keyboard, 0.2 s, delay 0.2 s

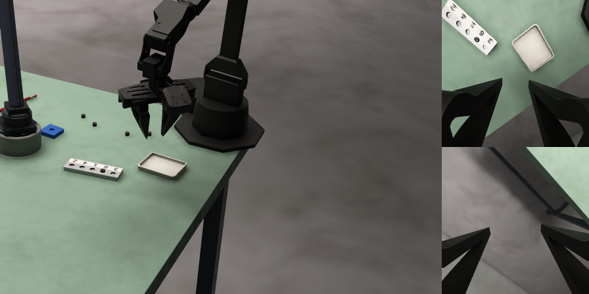R -612 640 861, -3 100 5, 89 0 46, 66. L -62 716 1316, 1 100 4, 89 -3 46, 34. Camera 838, 5 49 87, 100 -10 0

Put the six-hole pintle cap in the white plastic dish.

L> a32 f23 w3 x3
